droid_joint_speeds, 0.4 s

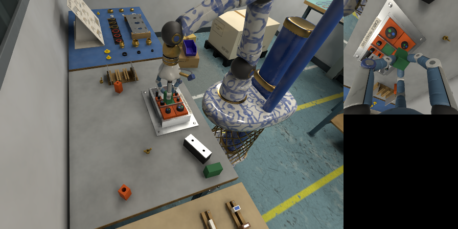R joints -14 7 -12 111 4 61 -12, 442 29 167, 1 3 -100, 98 22 2, 28, tips 0 -20 146, 21 12 146, -19 11 146. Torso joints 527. Base. Camera 653 561 705, -26 -59 -77, -94 33 7

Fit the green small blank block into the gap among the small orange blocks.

[0.23, -0.03, -0.20, 0.09, 0.03, -0.05, 0.05, 0.90, 0.000, 0.000, 0.000, 0.000, 0.000, 0.000, 0.000, 0.000, 0.000, 0.000, 0.000, 0.000, 0.000]
